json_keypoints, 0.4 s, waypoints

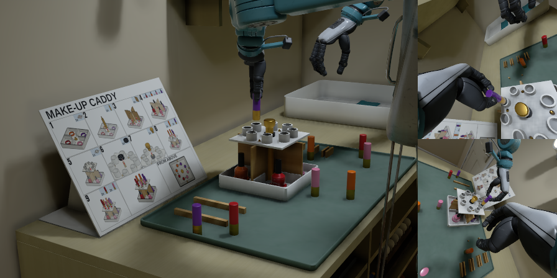R 376 -199 278, 0 0 -100, 71 71 0, 32, tips 15 23 124, 24 70 125, 6 70 125. L 506 -24 233, 0 -1 -100, -50 87 0, 13, tips 16 -31 124, 23 -60 125, 6 -59 126. Base. Camera -208 1301 562, 52 -80 -28, -84 -54 -2
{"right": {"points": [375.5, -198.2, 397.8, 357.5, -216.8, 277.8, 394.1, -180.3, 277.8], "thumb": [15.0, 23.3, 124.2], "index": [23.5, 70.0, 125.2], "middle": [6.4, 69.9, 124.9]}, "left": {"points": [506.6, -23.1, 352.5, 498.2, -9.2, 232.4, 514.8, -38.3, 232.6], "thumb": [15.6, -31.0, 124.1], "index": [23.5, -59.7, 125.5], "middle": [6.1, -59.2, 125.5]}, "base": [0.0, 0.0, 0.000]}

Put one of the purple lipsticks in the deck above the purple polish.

{"right": {"points": [375.6, -198.2, 397.7, 357.6, -216.8, 277.7, 394.1, -180.3, 277.7], "thumb": [15.1, 22.8, 124.3], "index": [23.5, 69.2, 125.2], "middle": [6.5, 69.7, 124.9]}, "left": {"points": [506.9, -21.4, 348.4, 501.8, -14.4, 228.3, 511.8, -31.8, 228.5], "thumb": [15.7, -36.7, 122.6], "index": [23.2, -57.4, 124.8], "middle": [6.0, -56.8, 124.5]}, "base": [0.1, 0.0, 0.000]}
